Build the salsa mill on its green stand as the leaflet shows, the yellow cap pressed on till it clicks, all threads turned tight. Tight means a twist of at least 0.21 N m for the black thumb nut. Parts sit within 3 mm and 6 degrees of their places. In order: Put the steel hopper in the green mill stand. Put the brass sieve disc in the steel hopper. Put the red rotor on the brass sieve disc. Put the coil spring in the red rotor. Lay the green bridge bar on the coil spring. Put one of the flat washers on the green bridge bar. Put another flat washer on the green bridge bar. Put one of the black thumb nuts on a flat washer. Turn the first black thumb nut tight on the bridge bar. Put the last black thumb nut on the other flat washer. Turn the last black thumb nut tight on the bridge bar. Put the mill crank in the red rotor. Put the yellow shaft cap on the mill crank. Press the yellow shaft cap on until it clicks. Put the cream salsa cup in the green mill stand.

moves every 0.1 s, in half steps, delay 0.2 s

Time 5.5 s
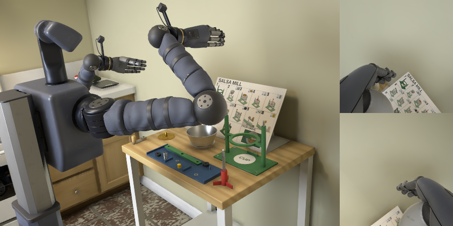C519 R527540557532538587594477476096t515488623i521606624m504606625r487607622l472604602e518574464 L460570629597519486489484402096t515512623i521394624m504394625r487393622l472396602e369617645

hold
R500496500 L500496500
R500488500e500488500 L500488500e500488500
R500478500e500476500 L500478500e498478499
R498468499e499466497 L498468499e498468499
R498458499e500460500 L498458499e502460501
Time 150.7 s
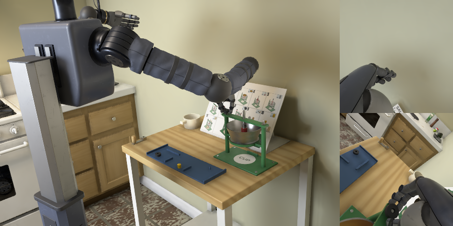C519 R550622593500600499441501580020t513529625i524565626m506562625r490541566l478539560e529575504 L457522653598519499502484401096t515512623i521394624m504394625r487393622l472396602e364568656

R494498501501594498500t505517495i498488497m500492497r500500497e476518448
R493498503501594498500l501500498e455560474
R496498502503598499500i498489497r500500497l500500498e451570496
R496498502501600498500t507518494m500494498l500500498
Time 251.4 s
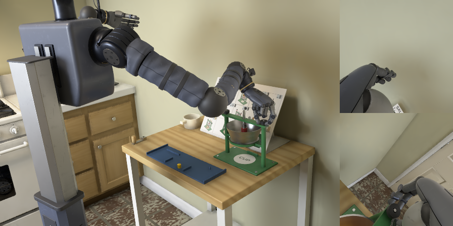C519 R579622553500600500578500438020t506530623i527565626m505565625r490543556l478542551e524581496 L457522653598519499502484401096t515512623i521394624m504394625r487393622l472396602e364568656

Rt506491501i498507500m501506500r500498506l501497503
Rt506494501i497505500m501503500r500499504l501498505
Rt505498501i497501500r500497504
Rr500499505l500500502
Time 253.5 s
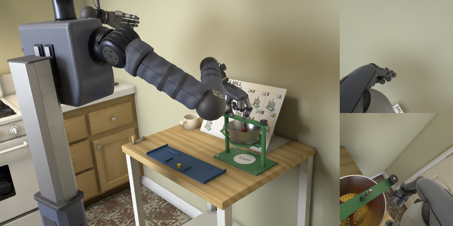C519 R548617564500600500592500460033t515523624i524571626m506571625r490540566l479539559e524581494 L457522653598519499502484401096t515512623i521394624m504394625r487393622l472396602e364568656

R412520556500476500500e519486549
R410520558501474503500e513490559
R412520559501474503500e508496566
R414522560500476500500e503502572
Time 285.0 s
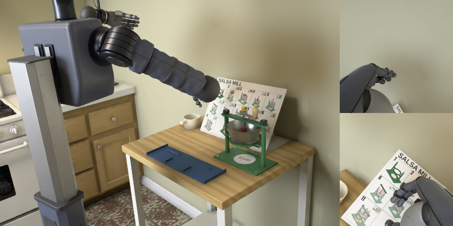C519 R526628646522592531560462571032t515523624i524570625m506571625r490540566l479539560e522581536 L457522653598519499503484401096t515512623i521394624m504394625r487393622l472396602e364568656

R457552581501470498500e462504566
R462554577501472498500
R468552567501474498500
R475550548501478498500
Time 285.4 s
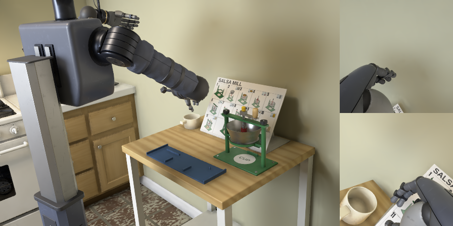C519 R515641666516592536539460583033t515523624i524571625m506571625r490540566l479539560e513583551 L457522653598519499503484401096t515512623i521394624m504394625r487393622l472396602e364568656

R485544533501484498500
R493536515503490499500
R498526503502496501500
hold
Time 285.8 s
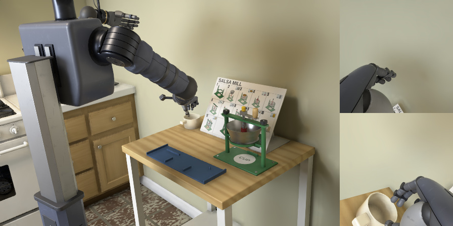C519 R512650673513591539529459587033t515523624i524571625m506571625r490540566l479539560e504585559 L457522653598519499502484401096t515512623i521394624m504394625r487393622l472396602e364568656

hold
R500500500
hold
R500506500t500505500i500496500m500496500
R500522500
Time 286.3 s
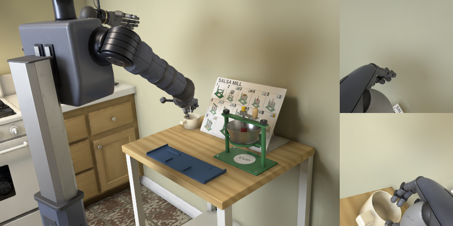C519 R512651673513591538529459587033t515523624i524571625m506571625r490540566l479539560e503586559 L457522653598519499502484401096t515512623i521394624m504394625r487393622l472396602e364568656

R500538500t500505500i500495500m500496500
R500546500501500498500t500505500i500495500m500496500
R498542499t500504500i500495500m500496500
R497532498t500504500i500495500m500496500
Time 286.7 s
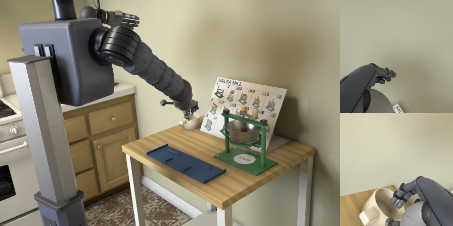C519 R512658673513591539529459586023t515528624i524565625m506566625r490540566l479539560e497589561 L457522653598519499502484401096t515512623i521394624m504394625r487393622l472396602e364568656

R498518499t500504500i500495500m500496500
Rt500504500i500495500m500496500
R501500498t500504500i500495500m500495500
Rt500504500i500495500m500495500
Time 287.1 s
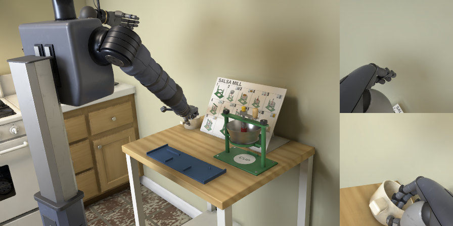C519 R511663673513591539529459586012t515533624i524559625m506561625r490540566l479539560e491591563 L457522653598519499502484401096t515512623i521394624m504394625r487393622l472396602e364568656

Rt500505500i500495500m500495500
Rt500505500i500497500m500495500
Rt499503500i500500499m500495500
Rt500509497i498494498m500496498r500500499
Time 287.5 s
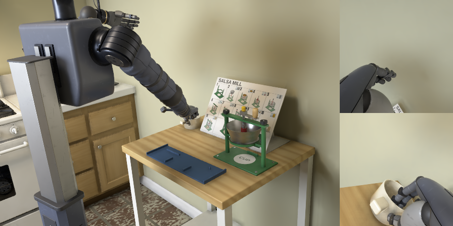C519 R511662673513591539529459586003t515537625i524556626m506555626r490540566l479539560e491591563 L457522653598519499502484401096t515512623i521394624m504394625r487393622l472396602e364568656

Rt502521491i497488495m499491494r500500497l500500497
Rt503527487i496485494m499488492
Rt502522490i497487495m499490494r500500497
R500492500r500500497l501500498
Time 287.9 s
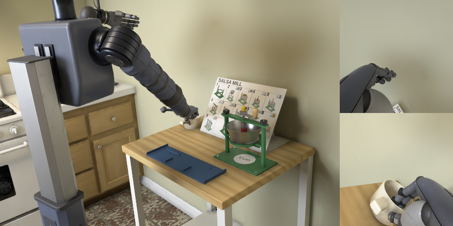C519 R512663673513591539529459586000t515540624i523555625m507554625r490540564l479540557e491591563 L457522653598519499502484401096t515512623i521394624m504394625r487393622l472396602e364568656

R500476500t503521491m498490495l501501498
R498464492r500500497l501501498e550486477
R491466476t504524489i498486494m499489494r500500497l500500498e559492461
R487476452500498500500t504527488i498485494m499487493l500500498
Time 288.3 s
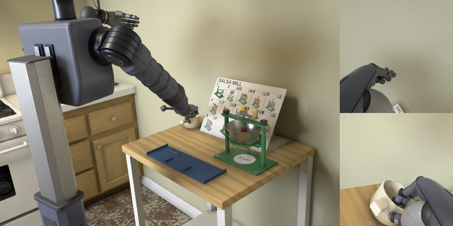C519 R511658671514591539529459586000t515540624i523554626m506554625r490540560l479540555e497589560 L457522653598519499502484401096t515512623i521394624m504394625r487393622l472396602e364568656

R488478424500494500500t505530485i497484493m499486492r500501497l500500498
R493480404499494502500m498485492l500501498
R500484394499494502500
R508488392500494500500m496485491r499501499l500501499e551492398
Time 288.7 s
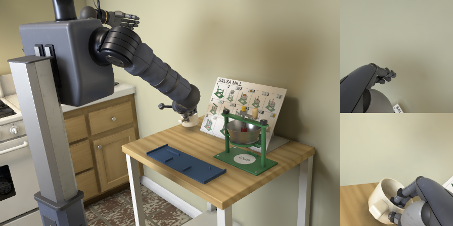C519 R509654657512592538527460588000t515540624i525552625m509554625r490541558l479540553e511590543 L457522653598519499502484401096t515512623i521394624m504394625r487393622l472396602e364568656

R512490392500494500500e544486398
R516492395500494500500e536484400
R518494394502494501500t507531484m503486492r500501499l500501499e529480400
R519494392502494501500
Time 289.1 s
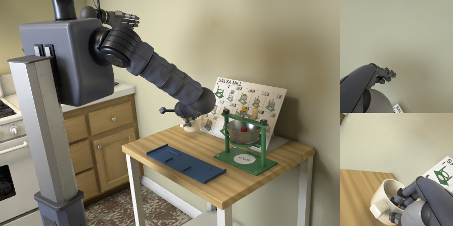C519 R511652633511592538523460589000t513538624i525552625m501553624r490542557l478541552e520588521 L457522653598519499502484401096t515512623i521394624m504394625r487393622l472396602e364568656

R521494393500494500500
R523496394
R523498394499496502500
R523498394499494502500
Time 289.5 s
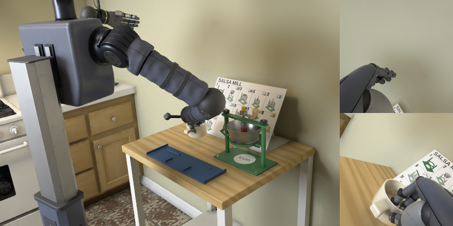C519 R516651610509592539520460590000t513539624i525552625m501553624r490542556l478542551e524582499 L457522653598519499502484401096t515512623i521394624m504394625r487393622l472396602e364568656

R525498395500494500500
R524498400500494500500e486464416
R525500410e481468427
R523498420500496500500i495484493r500501500e473478434
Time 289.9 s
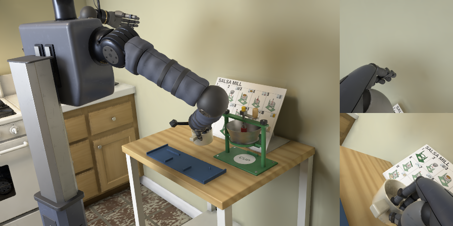C519 R522651585507592538516461591000t513539624i525552625m501553624r490542556l478542551e522574479 L457522653598519499502484401096t515512623i521394624m504394625r487393622l472396602e364568656

R519500432500496500500e462494439
R514500447500496500500
R513500456
R517498454
